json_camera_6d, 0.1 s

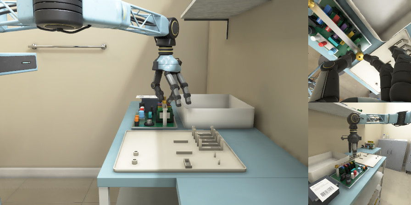R 47 -20 1059, 0 98 21, 71 14 -69, 20, tips 0 -23 175, 30 95 176, 0 20 177, -30 94 176. Camera 321, 0 -98 -20
{"arm": {"position": [0.047, -0.020, 1.059], "rotation": [0.705, -0.148, 0.694, 0.709, 0.143, -0.690], "gripper": 0.020, "thumb": [0.000, -0.023, 0.175], "index": [0.030, 0.095, 0.176], "middle": [0.000, 0.020, 0.177], "ring": [-0.030, 0.094, 0.176]}}

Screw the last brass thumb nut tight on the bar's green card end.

{"arm": {"position": [0.046, -0.017, 1.060], "rotation": [0.711, -0.154, 0.686, 0.703, 0.149, -0.695], "gripper": 0.005, "thumb": [0.000, -0.012, 0.171], "index": [0.030, 0.095, 0.176], "middle": [0.000, 0.004, 0.172], "ring": [-0.030, 0.095, 0.176]}}
